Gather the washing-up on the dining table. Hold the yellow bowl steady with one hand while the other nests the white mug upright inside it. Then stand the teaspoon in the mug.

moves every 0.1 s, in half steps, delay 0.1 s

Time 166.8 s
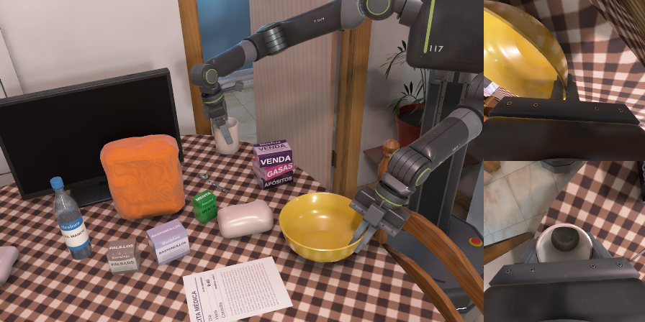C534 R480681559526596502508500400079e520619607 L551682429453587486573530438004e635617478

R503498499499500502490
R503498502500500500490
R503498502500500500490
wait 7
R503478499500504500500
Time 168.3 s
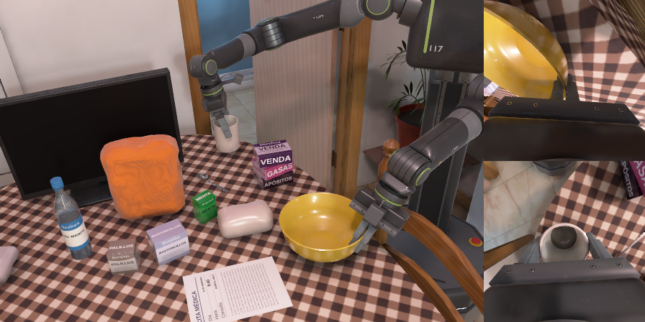C534 R480672555526596500500500400080e518615608 L551682429453587486573530438004e635618478

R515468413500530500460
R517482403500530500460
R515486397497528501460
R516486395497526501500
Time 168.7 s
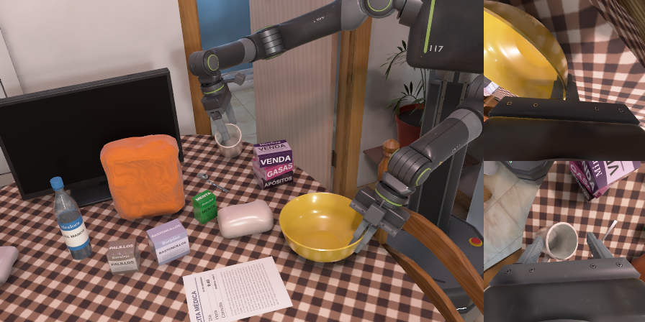C534 R482665535526597495478501402083e516619596 L551682429453587486573530438004e635618479

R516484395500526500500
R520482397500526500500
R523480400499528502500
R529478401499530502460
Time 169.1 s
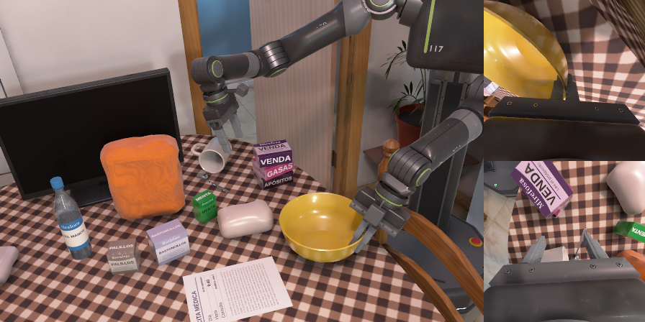C534 R486662512524596489459500409064e517625576 L551682429453587486573530438004e635618479

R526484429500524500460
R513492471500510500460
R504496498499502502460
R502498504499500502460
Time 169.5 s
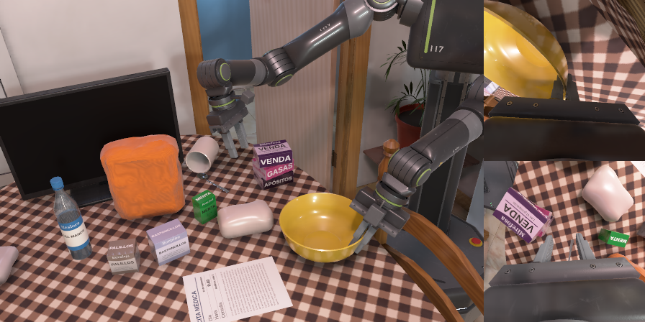C534 R489659500522597487447501415041e519627564 L551682428453587486573530438004e635618479

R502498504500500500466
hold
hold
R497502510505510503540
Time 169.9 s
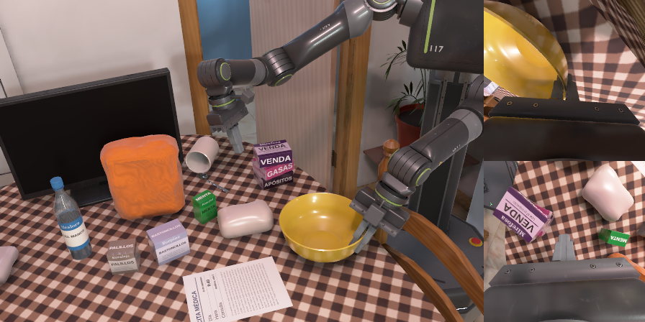C534 R489659500522597486447500415000e519627564 L551682429453587486573530438004e635618479

R489506522510522506540
R481512535515534509540
R473516545521544512540
R468514549521550515540
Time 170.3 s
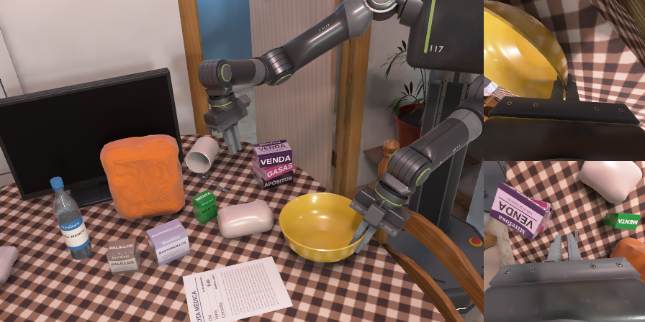C534 R486662505515599492431505428018e519627567 L551682429453587486573530438004e635618479

R469514551522554518540 L507496504500500500500
R471514552521554520540
R470512554520554521538 L509496505
R470506554519554523500
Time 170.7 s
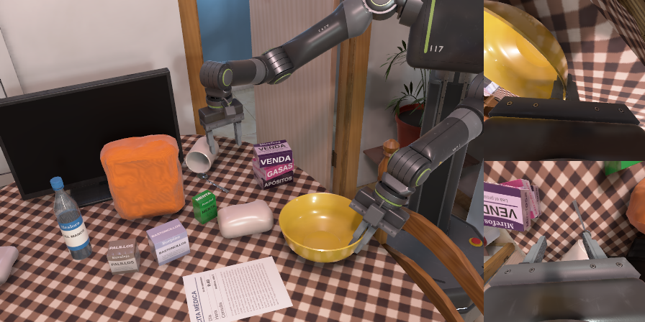C534 R478666516501600505408503462075e519628571 L550682428453587486573530438004e635617478

R471504555516554524500
R471502555514554527500
R472500553513552529500
R473502545512548526500
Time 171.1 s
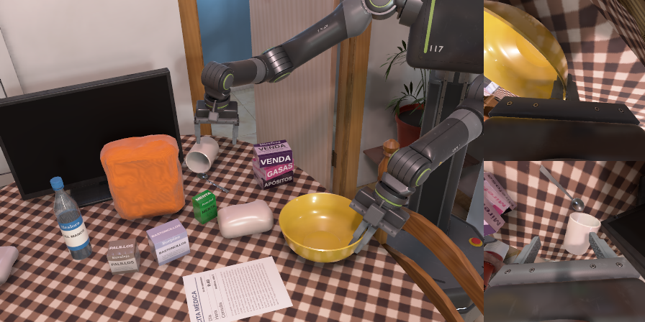C534 R471667528487597519401486502092e519629576 L551682428453587486573530438004e635618479

R473504537510540522500
R474512524505524515500
R475518515
R484512507
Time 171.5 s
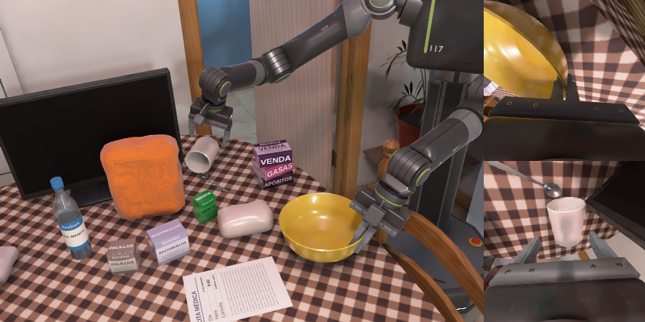C534 R464669535480594529407472525092e520630577 L551682428453587486573530438004e635618479

hold
hold
hold
R499516506497500501500
R493536512493500500500
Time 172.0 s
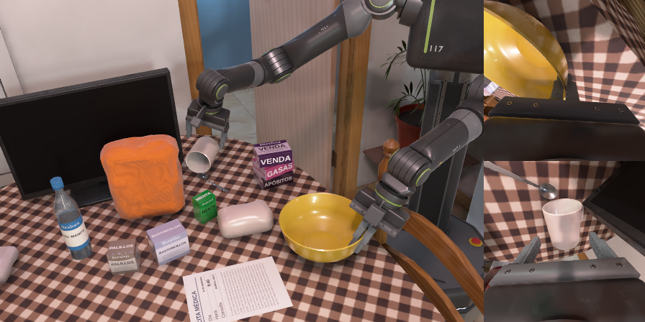C534 R463670535480594529407472524092e520630576 L551682428453587486573530438004e635618479

R491550515493498500500
R490552517496498502500
R493546515
R494532510499500502500
